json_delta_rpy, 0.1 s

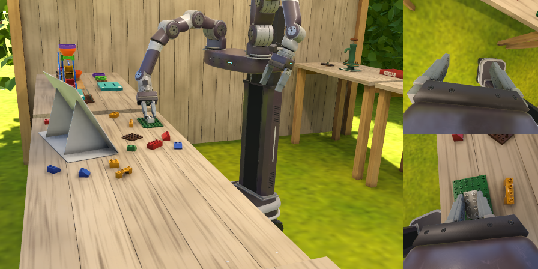R 558 2 39, 19 68 -71, 97 -26 1, 30. L 261 496 244, 37 -13 -92, -10 -99 10, 94. Base. Camera 1445 1743 543, -54 -79 -29, -83 56 3

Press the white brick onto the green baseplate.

{"right": {"position": {"x": -0.4, "y": 0.0, "z": -2.9}, "grip": 0.22}, "left": {"position": {"x": -0.4, "y": 0.0, "z": 0.1}, "rotation": {"roll": -0.1, "pitch": -0.1, "yaw": 0.0}}}
